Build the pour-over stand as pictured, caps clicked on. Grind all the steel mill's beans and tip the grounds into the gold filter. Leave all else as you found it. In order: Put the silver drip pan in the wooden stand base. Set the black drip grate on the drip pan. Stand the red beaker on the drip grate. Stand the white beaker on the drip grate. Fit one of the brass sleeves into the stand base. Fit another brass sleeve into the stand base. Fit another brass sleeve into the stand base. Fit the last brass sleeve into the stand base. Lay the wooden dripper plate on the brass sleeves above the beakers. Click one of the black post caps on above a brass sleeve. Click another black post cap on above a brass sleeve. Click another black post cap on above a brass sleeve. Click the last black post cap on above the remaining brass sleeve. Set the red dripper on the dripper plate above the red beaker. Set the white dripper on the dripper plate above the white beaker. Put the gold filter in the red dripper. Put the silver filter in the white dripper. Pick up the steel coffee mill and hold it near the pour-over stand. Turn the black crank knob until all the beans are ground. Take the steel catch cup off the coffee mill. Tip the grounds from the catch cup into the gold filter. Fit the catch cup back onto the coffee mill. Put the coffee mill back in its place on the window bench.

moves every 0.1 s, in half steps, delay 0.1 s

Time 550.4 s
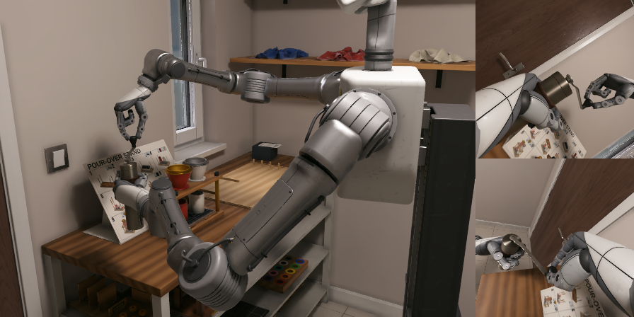C515 R421566585506600496407504463006t516536633i517567635m507548568r489547560e518537635 L424590566498484599599510504000t518459621i522455600m506467592r491472580e488601439

Rt499505499i501495499 Lt510454476
Rt500499500i500501500 Lt510453475
Lt509457478
Rt500499500 Lt509455477
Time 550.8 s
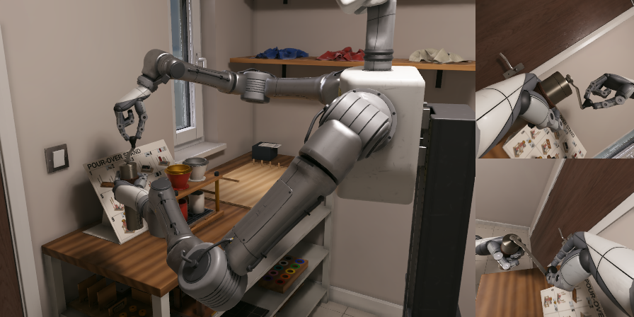C515 R421566585506600496407504463008t516535634i517569635m507548568r489547560e518537635 L424591566498484599599510504000t518459621i522455600m506467592r491472580e488601439

Rt500499500i500499500 Lt510454477
Rt499497500i500501500 Lt510453475
Rt499493500i500504500m500499503r500499503 Lt509457478
Ri500504499m500499506r500498506 Lt509455477r502483471
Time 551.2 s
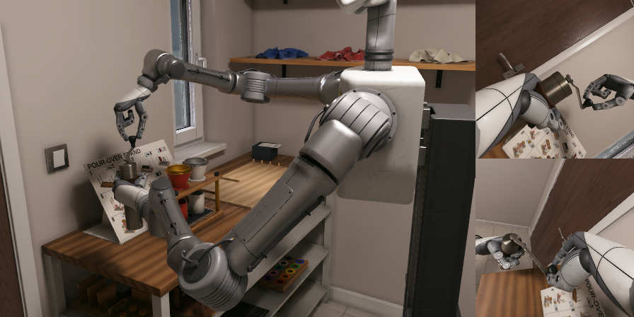C515 R421566585506600496407504463012t516533634i517573636m507548568r489547561e518537635 L424590566498484599599510504000t518459621i522455600m506467592r491472580e488601439

Ri500503499m499500506r500497507 Lt510454476i500498457
Rm499500507r500498506 Lt510453475
R501498496m500500506r500499504 Lt509457479
R495498493500500498500t500500501i500501501m500500505r500500503 Lt509455478
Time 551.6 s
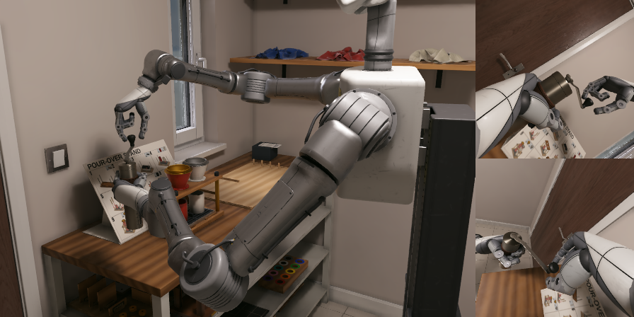C515 R421566586507600496407505463018t515528633i517577635m507547576r489543569e518537635 L424590566497483599599510504000t518459621i522455600m506467592r491472580e489601440

R495498493t501503501i500497501m500500503 Lt510454476i499498457
R499496496 Lt510453475
Rt501505500i500494500 Lt509456478r501483471
Rt501505500i500493500 Lt509455477
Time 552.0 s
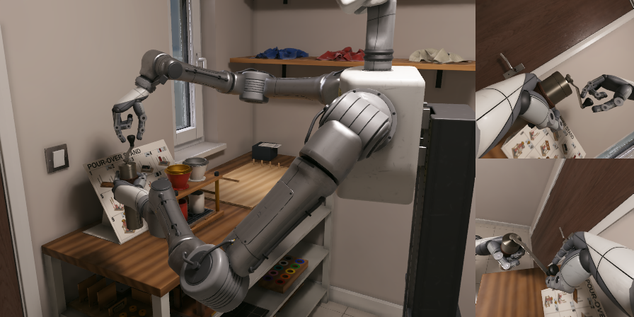C515 R420566585508600496407506463015t515530634i517575636m507547580r489543571e517537634 L424590566497483598599510505000t518459621i522455600m506467592r491472580e489602440

Ri500493500 Lt510454476
Rt500499500i500493500 Lt510453475
Rt500505498i500493498m500500499 Lt509457478
Rt501514496i502487496m500500497r500500497 Lt509455477
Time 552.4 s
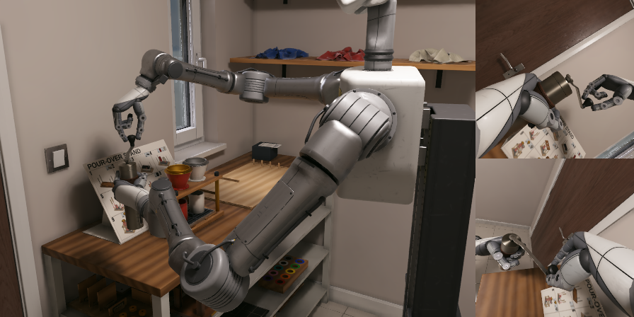C515 R420566585507600496407505463010t515532635i516569637m507547580r489544571e517537634 L424590566497483599599510504000t518459621i522455600m506467592r491472580e489602440

Rt502521493i503482493m500500496 Lt510454477
Rt502520494r500500497 Lt510453475
Rt502520494i503482494m500500497r500500497 Lt509457478
Rt502519494m500500497r500500497 Lt509455477
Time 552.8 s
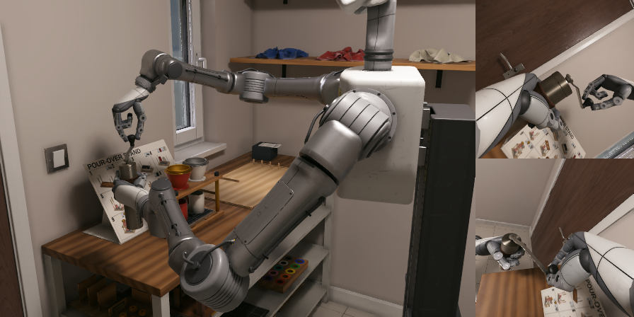C515 R420566585508600496407506463007t516534634i517568635m507547577r489544568e517537634 L424590566497483598599510504000t518459621i522455600m506467592r491472580e489602440

Rt502519494m500500497r500500497 Lt510454476
Rt501519494m500500497r500501497 Lt510453475
Rt501519494m500500497r500501497 Lt509457478
Rt501519494m500500497r500501497 Lt509455478
